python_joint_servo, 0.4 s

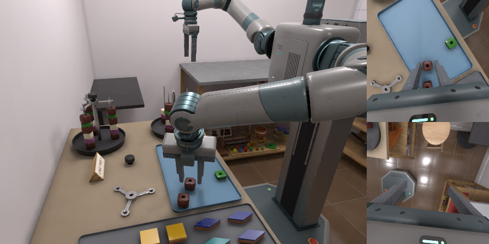R joints -6 114 17 124 -64 85 -142, 408 -443 237, 0 0 -100, 0 -100 0, 128. L joints 102 50 -116 89 -63 70 -83, 614 308 42, -13 -30 -95, -92 39 0, 41. Torso joints 677. Base. Camera 775 837 496, -23 -87 -44, -97 25 1
right.servo_j([-0.106, 1.994, 0.301, 2.164, -1.122, 1.480, -2.482])
right.gripper.move(0.128)
left.servo_j([1.775, 0.880, -2.017, 1.561, -1.092, 1.224, -1.447])
left.gripper.move(0.041)
torso.move(0.677)
base.move(0.000, 0.000, 0.000)

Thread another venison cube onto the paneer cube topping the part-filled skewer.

left.servo_j([1.755, 0.877, -2.021, 1.557, -1.100, 1.206, -1.452])
